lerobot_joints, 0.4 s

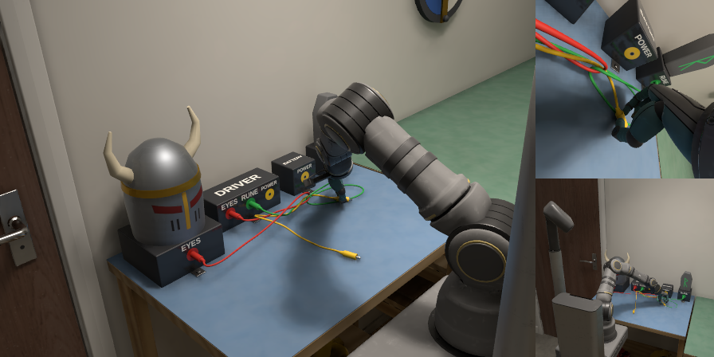R joints -16 49 -46 95 17 17 7, 535 -235 7, -17 -22 -96, 80 -59 -1, 3, tips 15 27 91, 15 47 92, 6 36 57. Torso joints 540. Base. Camera -240 670 655, 68 -59 -44, -68 -73 -7
{"j1.pos": -15.7, "j2.pos": 49.4, "j3.pos": -45.7, "j4.pos": 95.0, "j5.pos": 16.8, "j6.pos": 16.7, "j7.pos": 7.0, "grip.pos": 3, "thumb_x.pos": 15.1, "thumb_y.pos": 26.8, "thumb_z.pos": 91.4, "index_x.pos": 15.4, "index_y.pos": 47.4, "index_z.pos": 92.0, "middle_x.pos": 5.5, "middle_y.pos": 36.4, "middle_z.pos": 57.2, "t1.pos": 539.6, "forward.pos": 0.0, "left.pos": 0.0, "turn_left.pos": 0.0}

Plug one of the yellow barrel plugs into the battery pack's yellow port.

{"j1.pos": -16.4, "j2.pos": 48.0, "j3.pos": -46.6, "j4.pos": 95.1, "j5.pos": 16.2, "j6.pos": 18.0, "j7.pos": 6.8, "grip.pos": 1, "thumb_x.pos": 15.2, "thumb_y.pos": 38.9, "thumb_z.pos": 84.2, "index_x.pos": 17.4, "index_y.pos": 36.7, "index_z.pos": 85.5, "middle_x.pos": 5.5, "middle_y.pos": 36.5, "middle_z.pos": 53.6, "t1.pos": 539.6, "forward.pos": 0.0, "left.pos": 0.0, "turn_left.pos": 0.0}
